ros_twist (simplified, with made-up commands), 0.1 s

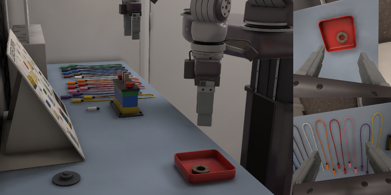R 234 -412 1059, 0 0 -100, 0 100 0, 94. L 300 328 992, 1 1 -100, 42 91 1, 70. Base. Camera 671 1015 1264, -32 -90 -29, -94 33 1

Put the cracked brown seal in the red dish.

right_twist: {linear: {x: -0.004, y: -0.003, z: 0.000}, angular: {x: 0.00, y: 0.00, z: 0.00}}
right_gripper: {position: 0.094}
left_twist: {linear: {x: -0.001, y: 0.002, z: 0.036}, angular: {x: 0.00, y: 0.00, z: 0.00}}
left_gripper: {position: 0.070}
cmd_vel: {linear: {x: 0.000, y: 0.000}, angular: {z: 0.00}}
